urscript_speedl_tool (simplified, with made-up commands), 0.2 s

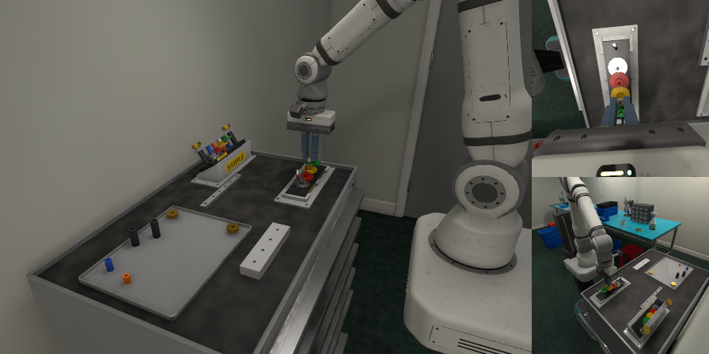R 105 380 857, 0 100 0, -91 0 42, 11. Base. Camera 457, -1 46 89, 100 2 0

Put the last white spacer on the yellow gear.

speedl(in_tool([0.000, 0.001, 0.024, 0.00, 0.00, 0.00]), a=5)
rq_move(255)
set_base([0.000, 0.000, 0.00])
